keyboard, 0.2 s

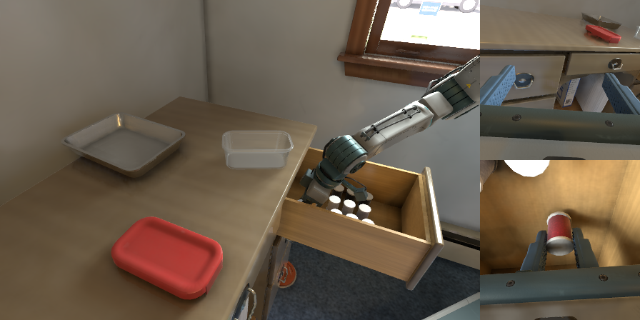R 176 540 538, -32 93 15, -41 0 -91, 30. L 57 352 -221, -65 7 76, 75 -11 65, 110. Camera 1155, 1 58 81, 100 -2 0

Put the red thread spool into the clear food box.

R> d2 r27 s3 q2 l1 x30
